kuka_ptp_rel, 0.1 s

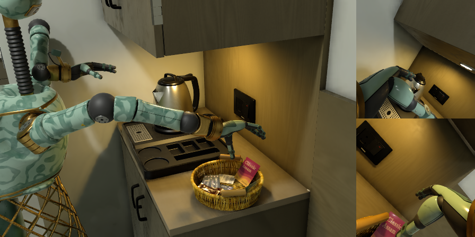R joints 124 35 17 61 36 -2 -73, 616 -335 118, 49 -2 -87, 87 -3 49, 81, tips 13 -10 103, 18 89 104, 3 90 105. L joints 170 17 87 144 89 91 31, 301 27 289, 81 -55 -21, -57 -82 0, 81, tips 13 10 103, 18 -89 104, 3 -89 105. Torso joints 513. Camera 171 -1149 582, 27 89 -38, 95 -32 -6

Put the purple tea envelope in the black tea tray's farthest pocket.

R: PTP_REL {A1 -1.74, A2 -1.36, A3 -1.20, A4 -3.31, A5 0.00, A6 -2.64, A7 0.75}
L: PTP_REL {A1 0.04, A2 0.03, A3 0.05, A4 0.04, A5 0.06, A6 0.02, A7 0.02}
